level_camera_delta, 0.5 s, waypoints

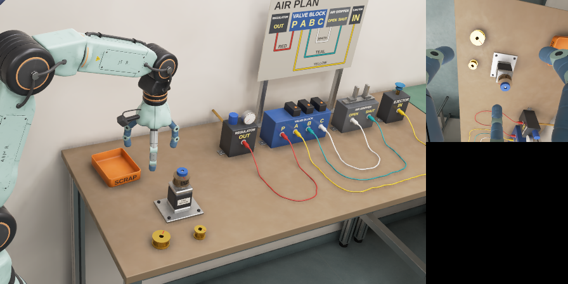R -61 889 1268, 0 100 0, -13 0 99, 119, tips 0 -68 146, 58 34 147, -58 34 147. Base. Camera 2031, 6 55 83, 99 -11 0

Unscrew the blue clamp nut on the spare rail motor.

R524504528500572499462t500514500i480488500m520488500 B500500500
